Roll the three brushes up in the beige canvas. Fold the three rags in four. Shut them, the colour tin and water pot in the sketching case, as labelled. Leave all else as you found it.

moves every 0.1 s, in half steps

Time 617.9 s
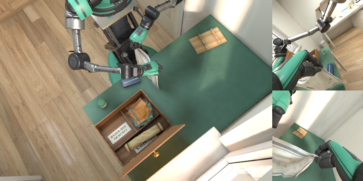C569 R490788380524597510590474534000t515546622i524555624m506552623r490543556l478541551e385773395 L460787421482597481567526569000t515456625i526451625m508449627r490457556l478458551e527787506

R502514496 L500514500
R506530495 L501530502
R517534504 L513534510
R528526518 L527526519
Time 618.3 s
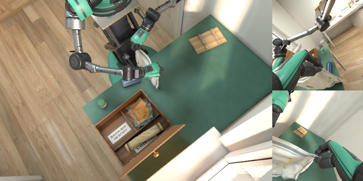C569 R492793380524597510590474534000t515546622i524555624m506552623r490543556l478541551e386775396 L461792422482597481567526569000t515456625i526451625m508449627r490457556l478458551e527788509

R535520526497500500500 L533520527
R535520526 L533520527
R533520524 L532520525
R532520523 L532522523
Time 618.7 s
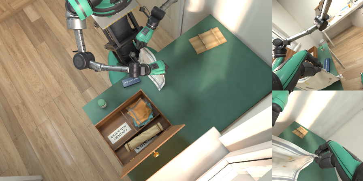C569 R499797385524597509590474535000t515546622i524555624m506552623r490543556l478541551e390777397 L468796427482597481567526569000t515456625i526451625m508449627r490457556l478458551e530786520

R529524522e519504504 L531524521
R529526522 L529528522
R529526522 L529530522
R529528522 L529528522
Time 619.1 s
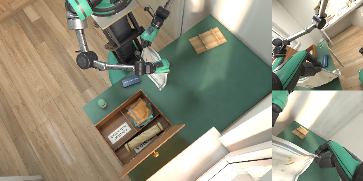C569 R505803390524597509590474534000t515546622i524555624m506552623r490543556l478541551e394778398 L474802431482597481567526569000t515456625i526451625m508449627r490457556l478458551e532784529

R529528522 L529528522
R528528521 L529528522
R528530521 L528532521
R527536519 L528536521
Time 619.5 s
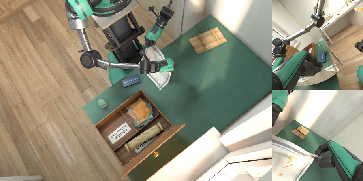C569 R510808394524597509590474534000t515546622i524555624m506552623r490543556l478541551e399780401 L479807435482597481567526569000t515456625i526451625m508449627r490457556l478458551e533781538

R527536519 L527536519
R527536519 L527536519
R527536519 L527536519
R525536521 L527536522
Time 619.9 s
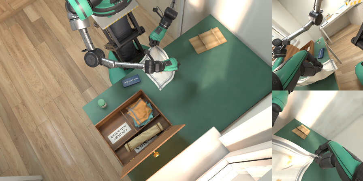C569 R516816398524597509590474534000t515546622i524555624m506552623r490543556l478541551e404783404 L485815439482597481567526569000t515456625i526451625m508449627r490457556l478458551e533778544

R525534521 L528536521
R527534519 L527536519
R528536521 L527536519
R528536521 L528536521
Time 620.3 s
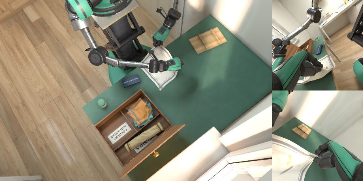C569 R522824402524597509590474535000t515546622i524555624m506552623r490543556l478541551e409784407 L491823444481596481567526569000t515456625i526451625m508449627r490457556l478458551e533775549

R528534521 L528534521
R527534519 L528534521
R527536519 L528536521
R528536521 L527536522
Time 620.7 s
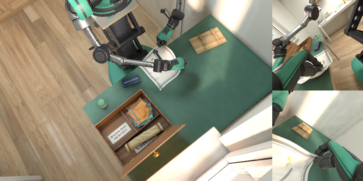C569 R528832406524597509590474534000t515546622i524555624m506552623r490543556l478541551e414785411 L497831448482596481567526569000t515456625i526451625m508449627r490457556l478458551e532773553

R529530522 L528530521
R529526522 L528524521
R528522521 L529524522
R528522521 L529524522
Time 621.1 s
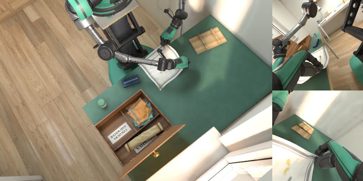C569 R533837410524597509590474534000t515546622i524555624m506552623r490543556l478541551e421785416 L502836452482596481567526570000t515456625i526451625m508449627r490457556l478458551e532771555

R528518521 L528518521
R528514521e532486510 L527514519
R527510519e529480504 L525512521
R523510518e527480504 L524512519
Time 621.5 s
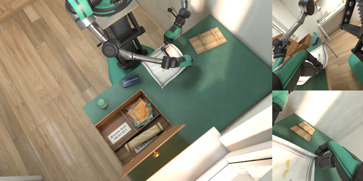C569 R539840415524597509590474535000t515546622i524555624m506552623r490543556l478541551e427782418 L508839456481596481567526570000t515456625i526451625m508449627r490457556l478458551e532770558

R515506511e519488504 L515506511
Re507496502
hold
L500498500
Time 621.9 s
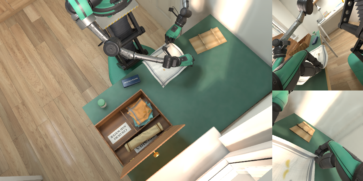C569 R541841416524597509590474534000t515546622i524555624m506552623r490543556l478541551e430781419 L510840457482596481567526570000t515456625i526451625m508449627r490457556l478458551e532769558

hold
hold
hold
R493486495502498499500 L493488495502500499500
R489472491e481492471 L488474492502500496500
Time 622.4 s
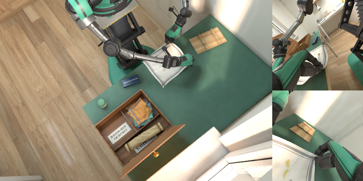C569 R541840416525597509590474535000t515546622i524555624m506552623r490543556l478541551e429781418 L510839457482597482567526570000t515456625i526451625m508449627r490457556l478458551e532769558

R485466489502500499500e475490464 L485466489503500495500
R483468489 L484466487505500496500
R479468484502500499500 L479466484506500495500
R475468479500500497500 L473468481508500494500
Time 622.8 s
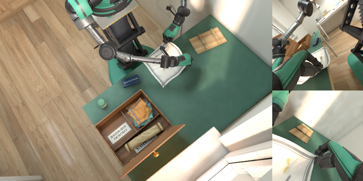C569 R538834414525596509590473534000t515546622i524555624m506552623r490543556l478541551e423780412 L507833455485597484568522570000t515456625i526451625m508449627r490457556l478458551e534766557

R471470478502500496500 L471468478508500494500
R468472477 L468470477508500494500
R469478476502500496500 L468476477509500492500
R469484476502500496500 L468484477509500492500
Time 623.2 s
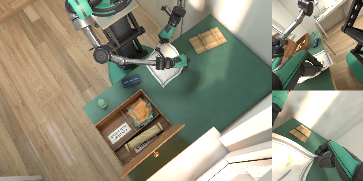C569 R531828408528595510589470534000t515546622i524555624m506552623r490543556l478541551e416780407 L501827451491599490569514571000t515456625i526451625m508449627r490457556l478458551e535769552

R471490478 L469488476508500494500
R471490478503498497500 L469488476506500492500
R469490476502498496500 L469488476508500491500
R468490475502500496500 L468490477509498492500
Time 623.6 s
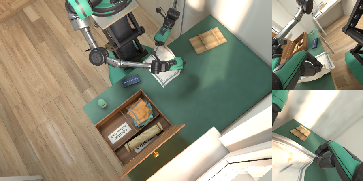C569 R525826404530595511588467534000t515546622i524555624m506552623r490543556l478541551e409781405 L494825446497600496570506572000t515456625i526451625m508449627r490457556l478458551e534776545

R469496476 L468498477508498494500
R469506479502500496500 L468506477508500494500
R469512479 L469510476509500492500
R468512477502500496500 L469510476509500492500
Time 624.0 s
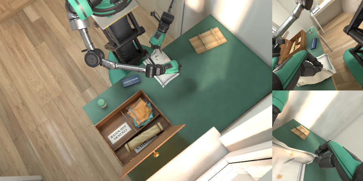C569 R519826399533594512587465534000t515546622i524555624m506552623r490543556l478541551e403783404 L488825441502600502569497572000t515456625i526451625m508449627r490457556l478458551e532783536

R468512477 L469508476506500492500
R469510476502500496500 L468510477506500492500
R472514479 L470514480508500494500
R475520482 L473520481508500494500
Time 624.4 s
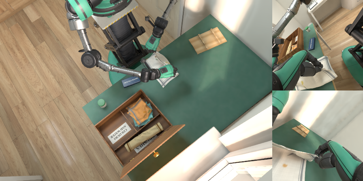C569 R513829394535593513586462533000t515546622i524555624m506552623r490543556l478541551e398785404 L482828437507599507569490572000t515456625i526451625m508449627r490457556l478458551e529788526

R476524484502500499500 L476522481508500494500
R477524482 L476522481506500495500
R476522481502500496500 L476522484506500495500
R476522484 L476524484506500495500
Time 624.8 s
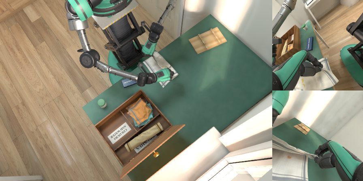C569 R508833391537592514586461533000t515546622i524555624m506552623r490543556l478541551e395787405 L477833433511599512568483571000t515456625i526451625m508449627r490457556l478458551e525791519

R476526484 L476526484505500493500
R479530484502500499500 L479530484505500493500
R480532486500500497500 L480532486506500495500
R483530486500500497500 L481530487505500496500
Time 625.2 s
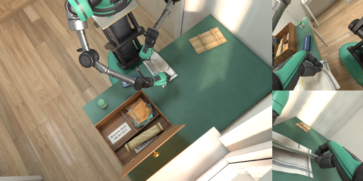C569 R503839388539591515585459532000t515546622i524555624m506552623r490543556l478541551e393788407 L473839430516597516568478570000t515456625i526451625m508449627r490457556l478458551e521794512

R484528490 L485526489503500497500
R489522493 L489522491
R492520494 L492520494502500499500
R493520495502500499500 L492518496503500497500
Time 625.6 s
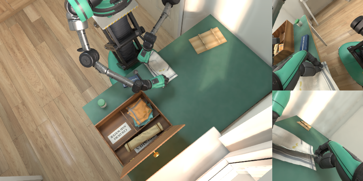C569 R501844386539591515585458532000t515546622i524555624m506552623r490543556l478541551e393790408 L470844428517597518567475570000t515456625i526451625m508449627r490457556l478458551e518795510

L495512497
hold
L500500500
R500500500
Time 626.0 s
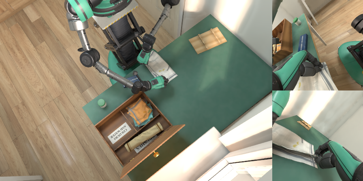C569 R500846385540591515585458532000t515546622i524555624m506552623r490543556l478541551e394790409 L470845428518597519567474569000t515456625i526451625m508449627r490457556l478458551e517796509

hold
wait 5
Rt502510495i498494498m500495498r500500501 L498500501t502481492i495509496m497511493r500500501l500500501
R499500498t501502499i499498499m500499500r500499502l500499501 L497500503t501489496i496505498m498507496r500500503l501501503
Rt500489502i500505501m500508502r500499505l501498505 L495498504t501503499i498494501m499497498r501502508l501502507
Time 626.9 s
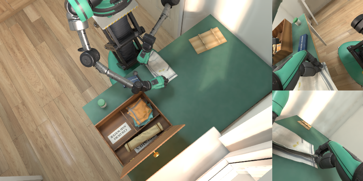C569 R500846385540591515585458532000t515546622i524555624m506552623r490543556l478541551e394790409 L470845428518597519567474569000t514456625i526451625m506449627r490457556l478458551e517796509

R500498497t500486502i500507501m500510502r500498505l501498508 L495498504t501512500i498491500m501488499r500501506l501502505
Rt499485502i500506501m501511502r500499504 Lt502514500i500486500m500488499
Rt499492501m501505500 Lt501512499i499486499m500490499r500500502l500500502
Rt500498500i500501500m500501500r500500502 Lt500505500i500492500m500497500r500500502
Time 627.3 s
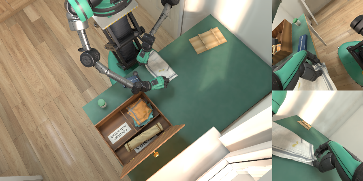C569 R500846385540591515585458532015t515532624i524562626m506563625r490541562l479539558e394790409 L469845429518597519567474569013t515467625i524442625m506438625r490459563l479461557e517796509

Rr500500502l500500501 Lt499500500i500499500r500500502l500500502
Rt500501500r500500502 Li500502500m500502501
Rr500500502 Lt500498500r500501501
R493496495 L493496495m500501500
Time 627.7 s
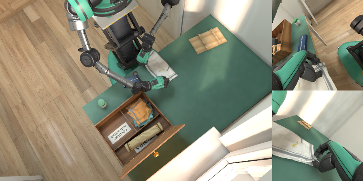C569 R500846385540591515585458532016t515531624i524562625m506562625r490541565l478539560e394790409 L469845429518597519567474569016t515469624i524438625m506438626r490459565l478461559e517796509

R487492490r500499501 L488492492r500501501
R483484489r500499501 L484484490
R484476490t500497500i500503500m500503500 L485476489t500503500i500497500m500497500
R489460496t500496500i500504500m500504500 L489460493t500504500i500496500m500496500
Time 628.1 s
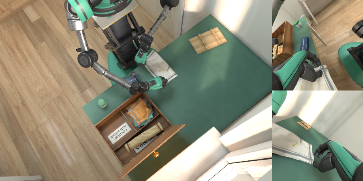C569 R497842383540591515585458532018t515530624i524564625m506564625r490540566l479539560e391789408 L466841426518597519567474569018t515470624i524436625m506436625r490460566l478461559e516796506

R493448501t500497500i500502500m500503500 L496448501t500503500i500498500m500497500
R490442513t500495500i500505500m500505500 L503442510t500505500i500495500m500495500
R485448523t500498500i500502500m500502500 L510448515t500502500i500498500m500498500
R478468527499504498500t500494500i500506500m500506500e451492494 L514466517494494502500t500506500i500494500m500494500
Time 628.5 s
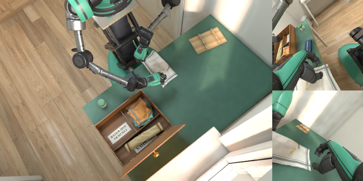C569 R495832385539591515585458532027t515526624i524568625m506568625r490540566l479539560e384788405 L467832428518597518567474570027t515474624i524432625m506432625r490460566l478461559e518794505

R477484525500510497500 L513484512490488503500
R474494525502514496500 L514496514485484504500
R472496529500516494500 L514496514481484505500
R469496531499520496500 L517496517478482505500
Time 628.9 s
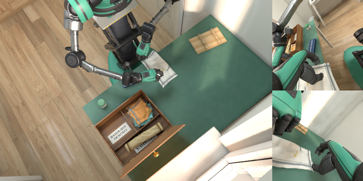C569 R489830391543590510587455523035t515522624i524572625m506572625r490540566l479539560e373787407 L470829431512599508559486579035t514478624i524428625m506428625r490460566l478461559e521794514

R467496536499522496500 L518498519478478505500
R465496540500522494500 L520498520477476507500
R464498544500522494500 L521498522475476508500
R463498547500524494500 L521500522472476508500
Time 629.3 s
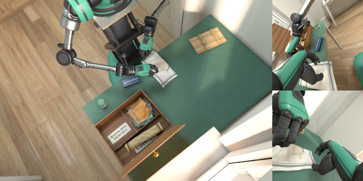C569 R482829399547588502588453509035t515522624i524572625m506572625r490540566l479539560e359785410 L474829434507600493545503589035t514478624i524428625m506428625r490460566l478461559e522793530

R467498551499524493500 L519502523472474508500
R470500554501526492500 L521504524472472508500
R471502556501526492500 L522504523472472508500
R474504556500526494500 L522506523472474508500
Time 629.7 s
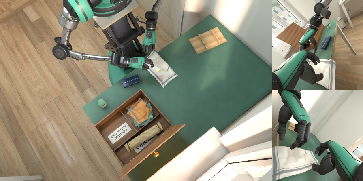C569 R477829408552585495585448495035t515522624i524572625m506572625r490540566l479539560e349790425 L477829438504597477528521594035t514478624i524428625m506428625r490460566l478461559e520790548

R475506555499526496500 L519508523472474508500
R479510552499526496500 L518510521474474506500
R480512554499526496500 L517510520474476506500
R484512553499524496500 L517510520474476506500
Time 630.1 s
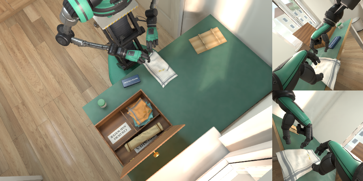C569 R472830421553583484580445478035t515522624i524572625m506572625r490540566l479539560e347798454 L482830441504591458508542590035t514478624i524428625m506428625r490460566l478461559e510788562

R487512553499524496500 L515512521477478507500
R489510549499522496500 L510510515478478505500
R490510547499518496500 L504506507481480505500
R492508541499516496500 L500504503484482503500
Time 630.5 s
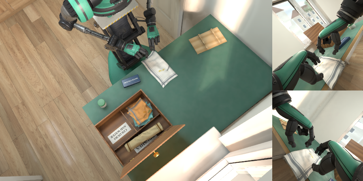C569 R470832430553581476574442467035t515522624i524572625m506572625r490540566l479539560e350796481 L484832444507584446492555583035t514478624i524428625m506428625r490460566l478461559e489789572

R493508532500514497500 L498502501487486503500
R497504518 L498502501491492502500
R499502508
hold
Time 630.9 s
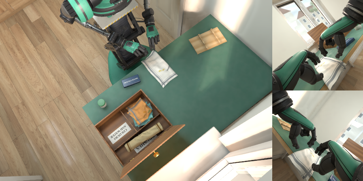C569 R469833434552581473572441463035t515522624i524572625m506572625r490540566l479539560e352793491 L484832444509581442487559580035t514478624i524428625m506428625r490460566l478461559e477789574

hold
R499508498t500498500i500502500m500502500 L497508503t501502500i500498500m500498500
R497516500 L495516507
R497520500t500494500i500506500m500506500 L494522508t500506500i500494500m500494500
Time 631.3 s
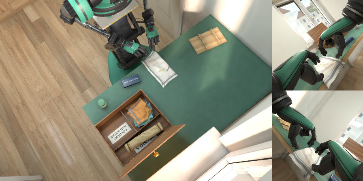C569 R469835434552581473572441463038t515520624i524574625m506574625r490540566l479539560e352793490 L483834444509581442488559580039t515480624i524426625m506426625r490460566l478461559e475789574

R497520500t500498500i500502500m500502500 L495522507t500502500i500498500m500498500
R496520498t500493500i500506500m500506500 L496520508t500507500i500494500m500494500
R496520498t501498500i500502500m500501500 L496522508t500502500i500498500m500499500
R499522498t501493500i500507500m500506500 L498522504t500507500i500493500m500494500
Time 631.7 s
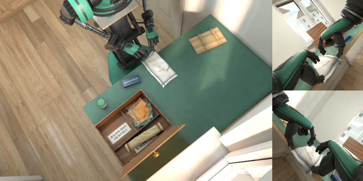C569 R468839433552581473572441463049t515515624i524579625m506579625r490540566l479539560e352793489 L482839446509581442488559580049t515485624i524421625m506421626r490460566l478461559e471789574

R502524499t500498500i500502500m500501500 L499524498t500502500i500499500m500499500
R502526499t500494500i500506500m500506500 L502524496t500506500i500494500m500494500
R503524497t500498500i500501500m500502500 L503526497t500502500i500499500m500498500
R503524497t500494500i500505500m500506500 L503526497t500506500i500494500m500494500
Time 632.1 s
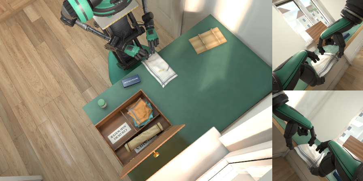C569 R468845433552581473572441463058t515510624i524584626m506584625r490540566l479539560e353795487 L483844445509581442487559580058t515490624i524417626m506417626r490460566l478461559e468790572

R503526497t500498500i500502500m500502500 L503526497t500502500i500498500m500498500
R505524496t500496500i500504500m500504500 L503524497t500504500i500496500m500496500
R503522495 L503520495
R503522495 L505518493i500498500
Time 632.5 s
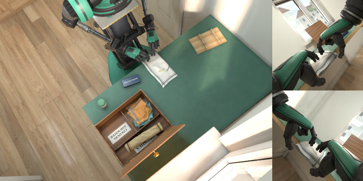C569 R469850432552581473572441463066t515506624i524587626m506587625r490540566l479539560e354796486 L483848444509581441488559580066t515494624i524413626m507413625r490460566l478461559e467792569

R505520493i500501500m500501500 L505518493m500499500
R508514491t500499500 L508512488t500501500i500499500
R511504488 L513504484
R511500485 L514500483
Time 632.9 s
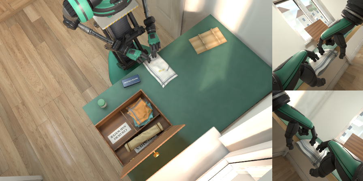C569 R471852430552581473572441463067t515505624i524588626m506588625r490540566l479539560e356798483 L485851442509581442488559580067t515494624i524412626m507412625r490460566l478461559e468795567

R511498485 L514498483
R510500484 L514500480
R510500487 L513500481
R505498490 L508500488
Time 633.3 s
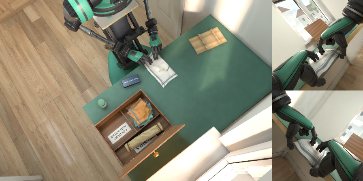C569 R473852427552581473572441463067t515505624i524588626m506588625r490540566l479539560e358800481 L487851438509581442488559580068t515495624i524412626m507412625r490460566l478461559e473797564

hold
hold
R500500500
Rt500502500i500498500m500498500 Lt500498500i500502500m500502500
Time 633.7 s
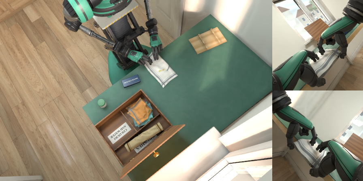C569 R473852427552581473572441463067t515505624i524588626m506588625r490540566l479539560e358800481 L488851438509581442488559580068t515495624i524412626m507412625r490460566l478461559e473797564

R501498502t500505500 L498498501503500500500t500495500
R500496503501500502500t500502500i500499500 L498496501t501487500i499506500m500506499r500499498l501500498
R500496503t500502500i500499500m500499500 L498494501503500500500t501479498i499509499m500510498r500500497
R498496501503498503500t500508500i500496500m500495500r500500498l500500498 L498494501t501480497i499511499m500511498l501499497
